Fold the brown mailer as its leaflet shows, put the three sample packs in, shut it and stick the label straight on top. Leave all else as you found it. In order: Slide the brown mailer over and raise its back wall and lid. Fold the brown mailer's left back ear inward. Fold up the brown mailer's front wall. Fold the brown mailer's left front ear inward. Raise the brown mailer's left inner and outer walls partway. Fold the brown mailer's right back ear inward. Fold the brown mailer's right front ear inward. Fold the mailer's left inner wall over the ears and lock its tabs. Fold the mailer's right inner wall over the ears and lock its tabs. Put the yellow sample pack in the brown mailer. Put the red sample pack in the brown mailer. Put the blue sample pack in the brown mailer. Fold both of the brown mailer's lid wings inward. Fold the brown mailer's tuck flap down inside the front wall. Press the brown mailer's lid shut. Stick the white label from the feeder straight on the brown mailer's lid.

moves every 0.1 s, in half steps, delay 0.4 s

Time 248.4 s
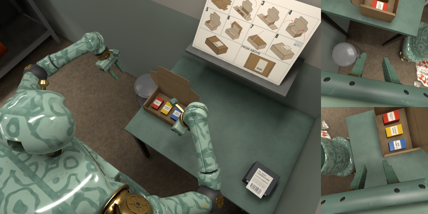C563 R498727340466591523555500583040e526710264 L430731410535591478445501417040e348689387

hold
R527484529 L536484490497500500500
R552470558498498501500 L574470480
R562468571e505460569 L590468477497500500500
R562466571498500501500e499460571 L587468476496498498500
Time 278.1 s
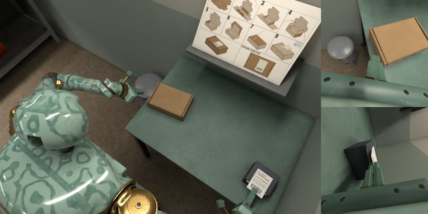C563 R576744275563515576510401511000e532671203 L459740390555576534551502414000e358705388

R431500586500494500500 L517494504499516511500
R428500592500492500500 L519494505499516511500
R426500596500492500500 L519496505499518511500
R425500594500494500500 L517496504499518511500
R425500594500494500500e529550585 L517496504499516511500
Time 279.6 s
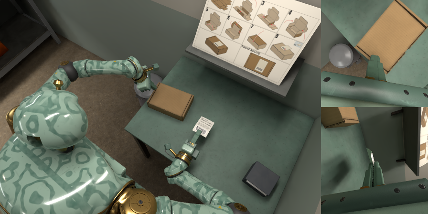C563 R523736338552507585503400506000e543698250 L474738394537593508501509400000e382694393

R427498590500492500500e451520585 L517496504499518511500
R434500584500494500500e451514578 L518494503501516510500
R459516550500496500500 L518494503501516510500
R483528520 L518494503499516511500
R496530501495498504500 L517496501499518511500
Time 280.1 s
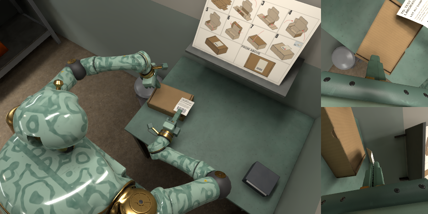C563 R502736365546507588503400506000e532709276 L479737395527596502483507402000e392691393

R498526494491498505500 L518496503501518510500
R498522491488500505500 L518496503501516510500
R498518491487500506500 L517496501499516511500
R498508494491500505500 L510496502
hold
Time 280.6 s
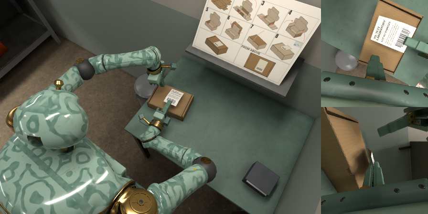C563 R492741377544508590504400507000e523713287 L484736396517599497466503406000e403687390

L499498498
hold
R500500500 L505502496
R498500504 L527522485
R498500507 L551542473
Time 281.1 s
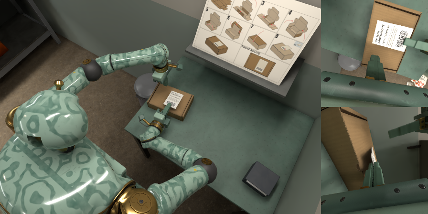C563 R491745376543517589507401515000e524713286 L488736397509599495456500410000e411685386

R498498504 L555548472
L545544476
L524536485
L509530495
R500500500 L502526499
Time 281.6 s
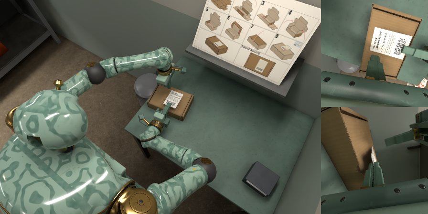C563 R491745377543517589507401515000e523713287 L494740394509599495456500410000e417686382

R500500500500500500510 L500522500
R499496498500500500509 L498514501
R499496498
R501496492500500500504e504496499
R501494483
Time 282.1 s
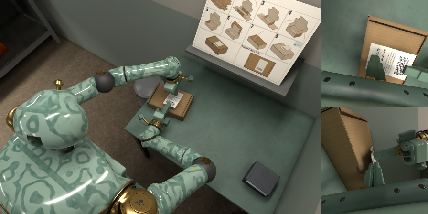C563 R491745377543517589507401516000e523713287 L500750391510599495456500410000e425689374

R501492473
R500492466
R502494477
R502498493
hold
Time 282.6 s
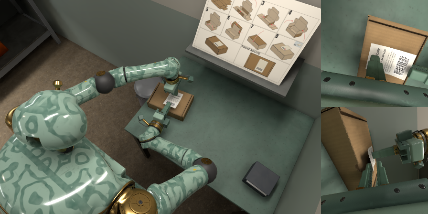C563 R491744375543517589507401515012e524712286 L500750391510599496456500410000e425689373

L497514500500500500500
hold
hold
hold
hold
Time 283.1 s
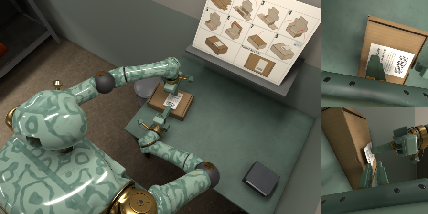C563 R491743370543517589507401515012e526713283 L500750391510599496456500410000e425689373

hold
R500500503
hold
hold
hold
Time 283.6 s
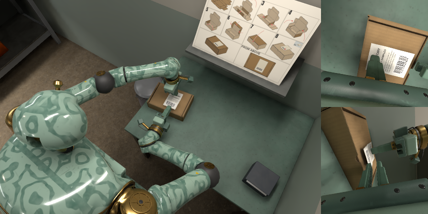C563 R491743370543517589507401515012e526713283 L500750391510599496456501410000e425689374

R521492485490500506504 L500500500
R540484469478500511509e544462471 L497486497
R546480464473500512500e548450467 L488482473
R543478467475500513504e544450466 L476490452
R544478466476502512500e542448462 L479510463
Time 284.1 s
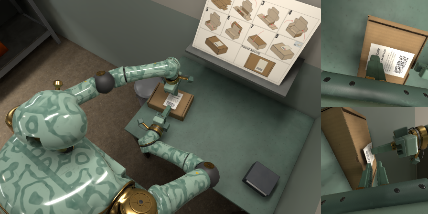C563 R491743370543517589507401515012e525713283 L500750391510599496456501410000e425689374

R543482464475502513505 L490522482
R544480466475500513500 L498520494
R540482467476500512500 L499514498
R525490479485500507500 L499510498
L499504498
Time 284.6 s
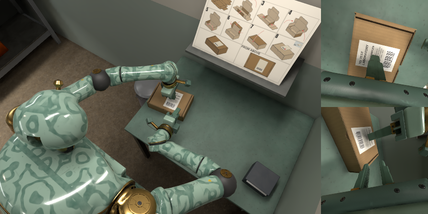C563 R503738361540541582518409537025e538700274 L497749384510599496456501410000e419692378

L497492497
R500498500 L495482491
L484484469
L474498451
L480518464
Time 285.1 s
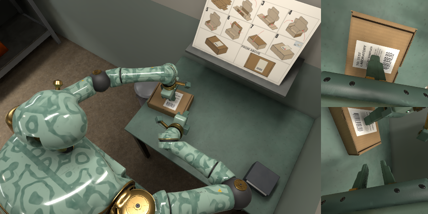C563 R511735355536557574525418551030e544690266 L497751383510599496456501410000e419693378

L494528487
L499520498
L500514500
hold
hold
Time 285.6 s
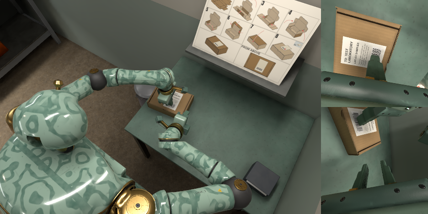C563 R511734355536557574525418551030e544690266 L493750376510599496456501410000e415694380

L496484501
L485454507500500500517
L453438521e454466544
L416444534500500500527
L398452544
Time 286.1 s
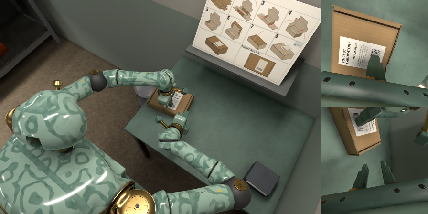C563 R511735354536557574525418551030e544690266 L493751375509599496456500410000e415695380

L395452546498500501517
L391450547
L397452545
L435468528
L476490509
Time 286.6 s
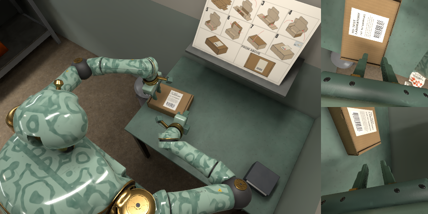C563 R511734355536557574525418551030e544690266 L474737384510599496456501410047e399688391

hold
hold
L499498498
hold
hold
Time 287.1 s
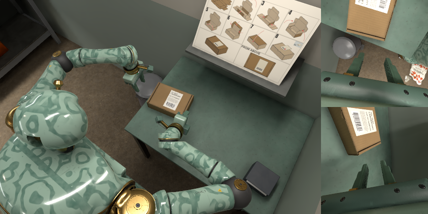C563 R511735355536557574525418551030e544690266 L457729391509599496456500410050e379682397

L499496498
hold
hold
hold
hold
hold
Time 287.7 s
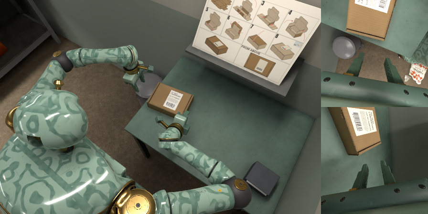C563 R511734355536557574525418551030e544690266 L456729391509600496456500410050e379682397

hold
hold
hold
hold
hold
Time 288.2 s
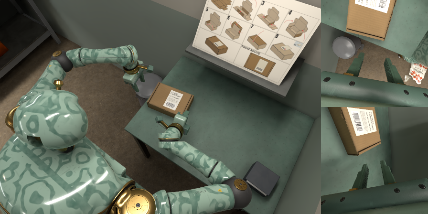C563 R511734355536557574525418551030e544690266 L456728391509600496456500410050e379682397

hold
hold
hold
hold
hold
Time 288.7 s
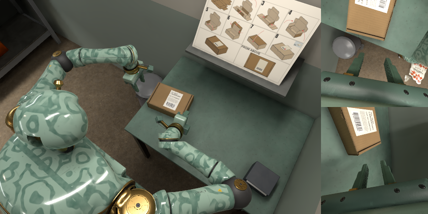C563 R511734355536557574525418551030e544690266 L456728391509600496456500410050e379682397

done
